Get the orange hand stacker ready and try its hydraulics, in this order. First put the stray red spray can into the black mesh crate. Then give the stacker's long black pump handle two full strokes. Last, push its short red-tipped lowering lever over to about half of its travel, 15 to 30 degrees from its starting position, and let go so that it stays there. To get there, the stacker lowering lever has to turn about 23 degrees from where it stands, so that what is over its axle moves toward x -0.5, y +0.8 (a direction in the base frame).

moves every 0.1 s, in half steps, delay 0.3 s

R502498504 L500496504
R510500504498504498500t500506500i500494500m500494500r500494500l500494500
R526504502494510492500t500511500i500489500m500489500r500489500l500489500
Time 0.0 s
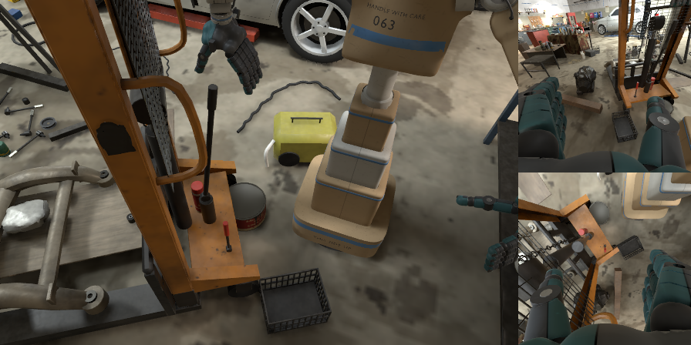C552 R476682492501600500593499463156t500404681i543593684m514593684r486593684l457593684e477648569 L652722374405530493495507600156t500597680i543407683m514407683r486407683l457407683e715687461

R540508502492516488500t500511500i500489500m500489500r500489500l500489500
R546514500490520482500t500510499i500489500m500489500r500489500l500489500
R548522500490522478500t500509499i500489500m500489500r500489500l500489500
R546528500488524476500t500510499i500489499m500489499r500489499l500489499
R544534500488524474500t500510499i500490499m500490499r500490499l500490499
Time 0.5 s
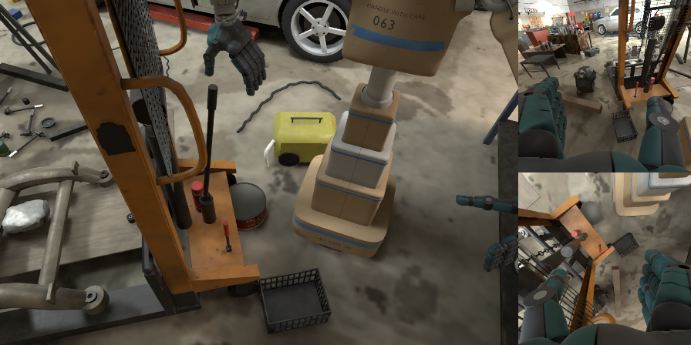C552 R482685492507600496589492455143t500414681i543582684m514582684r486582684l457582684e477647572 L652722375405530493495507600156t500597680i543407683m514407683r486407683l457407683e715687461

R540536500490524472500t500510500i500489500m500489500r500489500l500489500 L500496502
R536538502490524472500t500511500i500488500m500488500r500488500l500488500
R532538504492526472500t500511500i500488500m500488500r500488500l500488500
R530540508492526472500t500511500i500488500m500488500r500488500l500488500
R528540510492526474500t500511500i500495500m500495500r500495500l500495500
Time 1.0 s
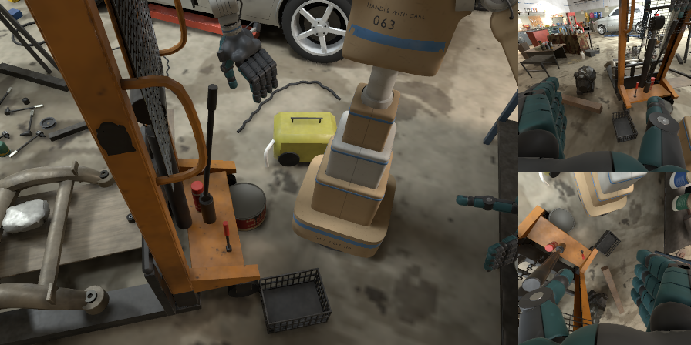C552 R494694490527595483572469438114t500427681i543566684m514566684r486566684l457566684e478643583 L652722375405530493495507600156t500597680i543407683m514407683r486407683l457407683e714687461

R526540512492526474500t500505500i500499500m500499500r500499500l500499500
R524540516492526474500t500505500i500497500m500497500r500497500l500497500
R520538518492526476500t500501500i500498500m500498500r500498500l500498500
R518534520492526476500t500504500
R518532522494528476500t500500499
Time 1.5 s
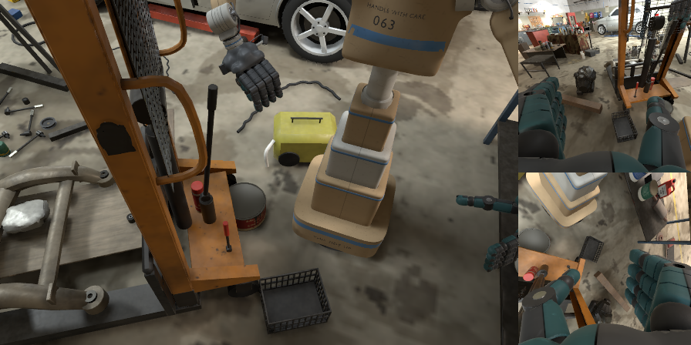C552 R502706491543584468545449426091t500439681i543555684m514555684r486555684l457555684e481640593 L652722375405530493495507600156t500597680i543407683m514407683r486407683l457407683e714687461

R516530524496530478500t500509500i500496500m500496500r500496500l500496500
R514528526496530480500t500502500i500499500m500499500r500499500l500499500
R512524526496530480500t500505500i500498500m500498500r500498500l500498500
R510520526498530482500t500501500i500501500m500501500r500501500l500501500
R508518526498532482500
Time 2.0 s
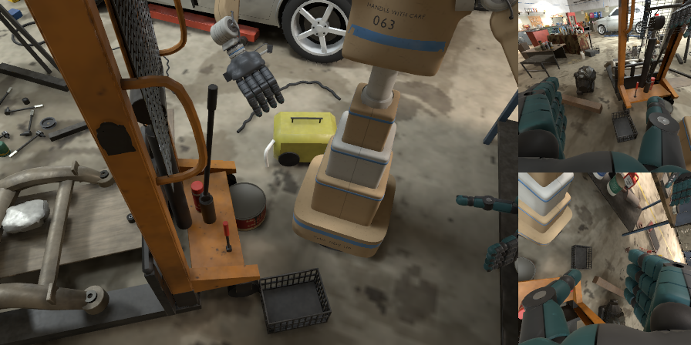C552 R506716495549572451512439422083t500443680i543552684m514552684r486552684l457552684e485638603 L652722375405530493495507600156t500597680i543407683m514407683r486407683l457407683e714687461

R506516526498532484500
R504514526500532484500
R502510524502532484500
R502510524502532484500
R500508524502532486500
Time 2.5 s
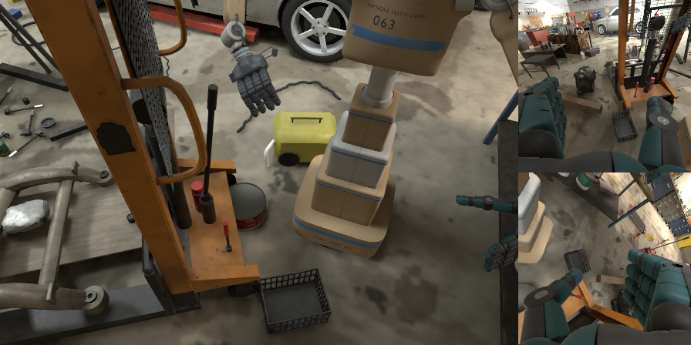C552 R508723501543563435477438425082t500444680i543552684m514552684r486552684l457552684e489635612 L652722375405530493495507600156t500597680i543407683m514407683r486407683l457407683e714687460

R500506524504534486500
R500506522506534486500
R500506520506532486500
R498506520506532486500
R498506520508532486500
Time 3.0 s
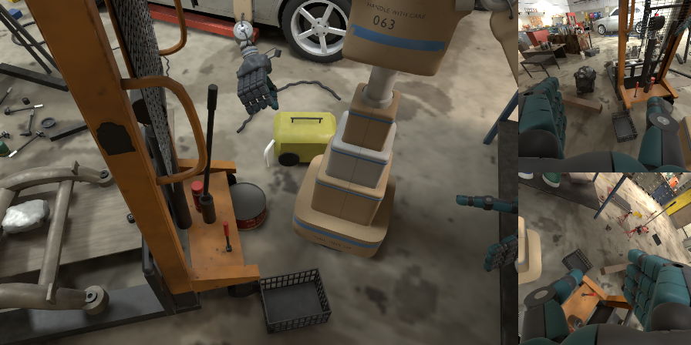C552 R507727506529560425446445436082t500444680i543552684m514552684r486552684l457552684e493633618 L652722375405530493495507600156t500597680i543407683m514407683r486407683l457407683e714687460

R498506518508532484500
R500504516508530484500
R500504514508530484500
R500506512508530482500
R500508510510530482500e514520514
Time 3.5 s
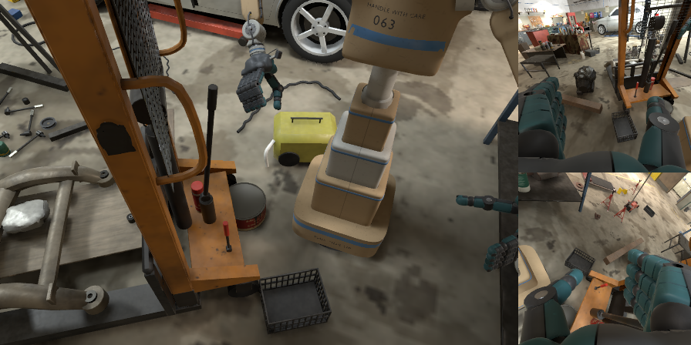C552 R507730511514562422422459453082t500444680i543552684m514552684r486552684l457552684e497634623 L652722375405530493495507600156t500597680i543407683m514407683r486407683l457407683e714687460

R502510508510528480500e518528516
R504514508510530476500
R504516506510528476500
R502514502508524478500
R502516500506520480500
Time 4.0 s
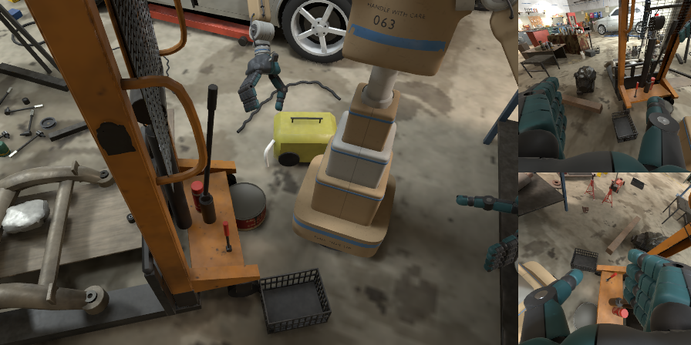C552 R506734513504567426406477475082t500444680i543552684m514552684r486552684l457552684e502638627 L652722374405530493495507600156t500597680i543407683m514407683r486407683l457407683e714687460

R500516498504516484500
R502512498504512486500
R502508500502508490500
hold
hold
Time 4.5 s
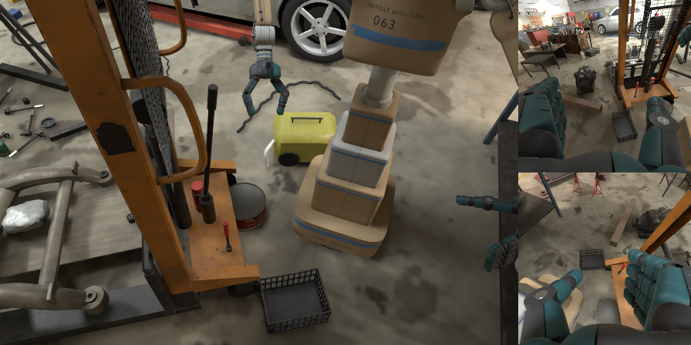C552 R507739512502570429400497494082t500444680i543552684m514552684r486552684l457552684e508651631 L652722374405530493495507600156t500597680i543407683m514407683r486407683l457407683e714687460

hold
hold
hold
R502494504
hold
R500494504
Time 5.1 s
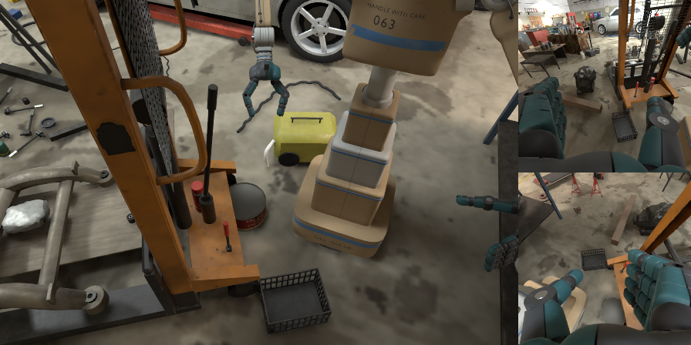C552 R507740512502571429400500497082t500444680i543552684m514552684r486552684l457552684e510653632 L652722374405530493495507600156t500597680i543407683m514407683r486407683l457407683e714687460

hold
hold
hold
R502500502 L502500502
R502506502e498514498 L502506502e496508496
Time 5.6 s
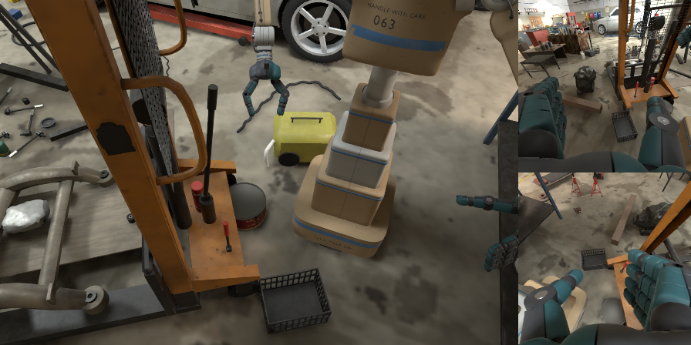C552 R507740513502571429400500497082t500444680i543552684m514552684r486552684l457552684e509652631 L652722374405530493495507600156t500597680i543407683m514407683r486407683l457407683e714687460

R500512502e494516496 L500512504e496518496
R500520502e494522496 L500520504e496524496
R500526502e498530496 L500524502e496526496
R500532502e498538498 L500532502e496534496
R500536502e498542496 L500536502e496538496
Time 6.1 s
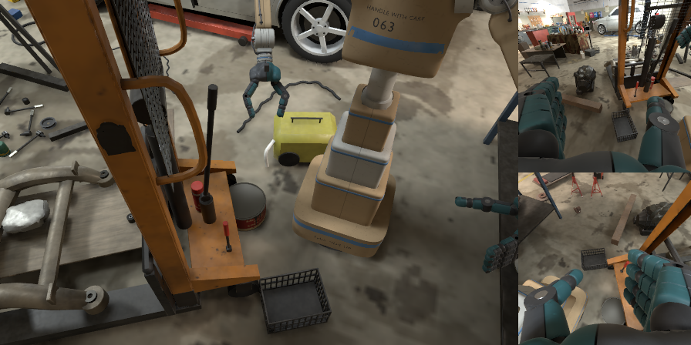C552 R507742513502571429400500497082t500444680i543552684m514552684r486552684l457552684e509654631 L652725375405530493495507600156t500597680i543407683m514407683r486407683l457407683e714689460

R502542502e502552498 L502542502e494542494
R502548502e508560500 L502548502e492542494
R500550502e510564500 L500550502e492544494
R500546502e504556498 L500546502e494544496
R500542502e500548496 L500542504e496542496
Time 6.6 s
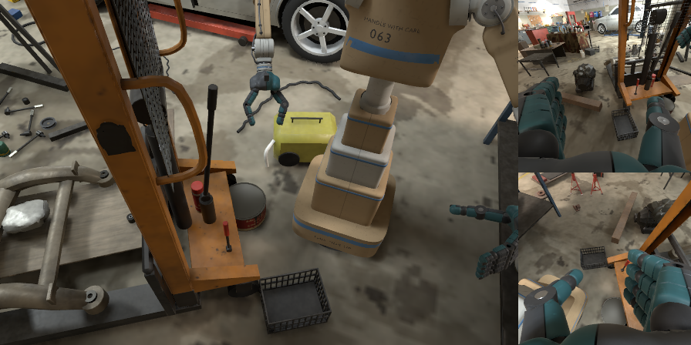C552 R507753513502571429400500497082t500444680i543552684m514552684r486552684l457552684e509664631 L652736374405530493495507600156t500597680i543407683m514407683r486407683l457407683e714699460

R502540502e498544496 L502540504e496540496
R502538502e496542496 L502538502e498542496
R502538502e494540496 L500538502e498542496
R500540502e496542496 L500540502e496542496
R500538502e494538494 L502538502e498542496
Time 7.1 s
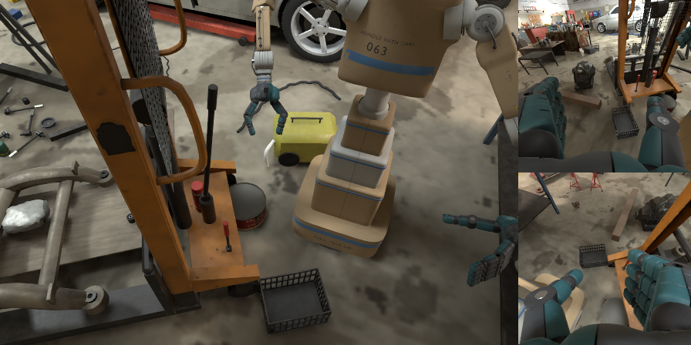C552 R507767513502571429400500497082t500444680i543552684m514552684r486552684l457552684e511679632 L652749375405530493495507600156t500597680i543407683m514407683r486407683l457407683e713711460

R500538502e494538494 L502538502e498542496
R500542502e498544496 L500542502e498542496
R500544502e500548496 L500544502e496544496
R502540502e494540494 L500540502e498544496
R502540502e494538494 L500538502e500544498
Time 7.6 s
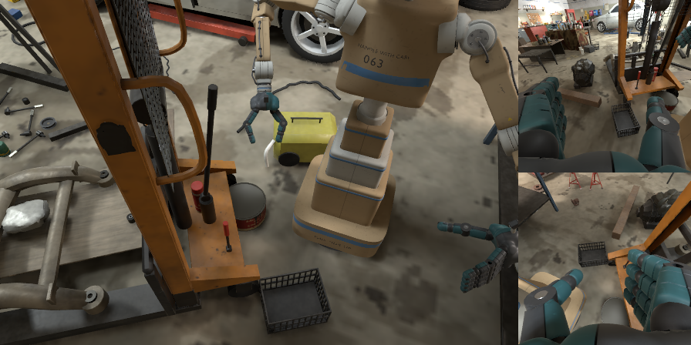C552 R507778513502571429400500497082t500444680i543552684m514552684r486552684l457552684e510689631 L652761375405530493495507600156t500597680i543407683m514407683r486407683l457407683e714723460

R500544504e496542494 L500542502e498544498
R500544504e498546496 L502544502e498544496
R500540502e494540494 L502540502e498544496
R500540502e494540492 L500540502e500544496
R500540502e492536492 L500540502e500544498
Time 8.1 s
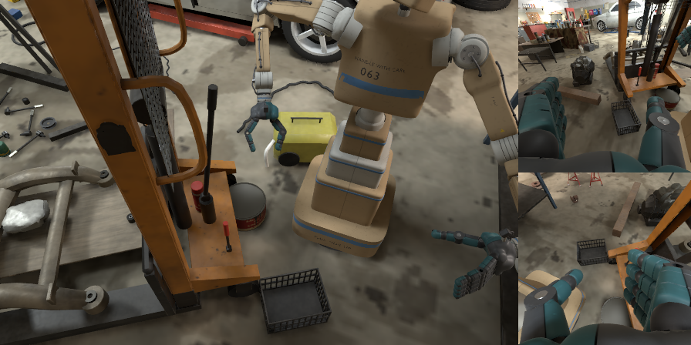C552 R507791513502571429400500497082t500444680i543552684m514552684r486552684l457552684e510700630 L652774375405531493495507600156t500597680i543407683m514407683r486407683l457407683e714736460

R500540502e492538492 L500540502e500544498
R502540502502500500500e494540492 L502542502e500544496
R502538502e494536492 L502540504e500542496
R500538502e496538494 L500538504e500542496
R500536502e494534492 L500536502e500542496
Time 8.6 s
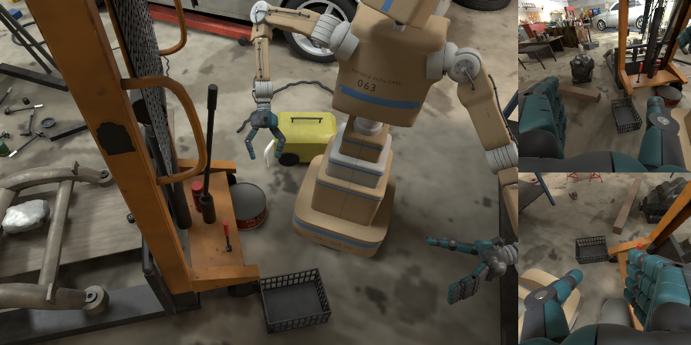C552 R507802513502571429400500497082t500444680i543552684m514552684r486552684l457552684e508710629 L652785374405530493495507600156t500597680i543407683m514407683r486407683l457407683e715748460

R500536502e494534492 L500536502e500542496
R500534502e490530490 L500534502e502540496
R500534502e492530490 L500536502e502540496
R502534502e492532492 L502536502e502540496
R502538502e496536492 L502538502e500542496
